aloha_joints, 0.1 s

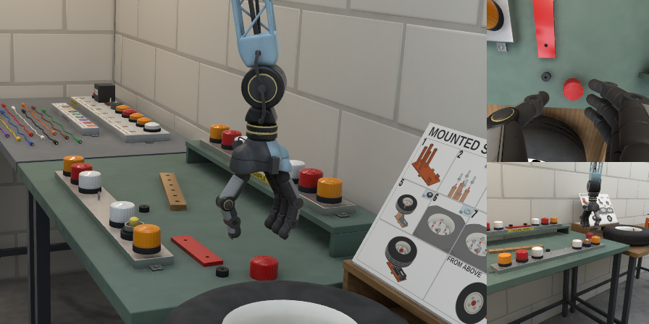R joints 40 74 -1 95 7 11 -32, 529 -410 953, 0 0 -100, 97 -25 0, 69, tips 0 -47 175, 30 45 178, 0 45 178, -30 45 178. Torso joints 933. Camera -478 -1518 1448, 64 73 -24, 76 -65 5
[0.701, 1.283, -0.022, 1.662, 0.117, 0.200, -0.565, 0.45, 0.000, -0.047, 0.175, 0.030, 0.045, 0.178, 0.000, 0.045, 0.178, -0.030, 0.045, 0.178, 0.933]

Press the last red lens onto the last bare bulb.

[0.705, 1.307, -0.024, 1.608, 0.114, 0.224, -0.566, 0.45, 0.000, -0.047, 0.175, 0.030, 0.045, 0.178, 0.000, 0.045, 0.178, -0.030, 0.045, 0.178, 0.933]
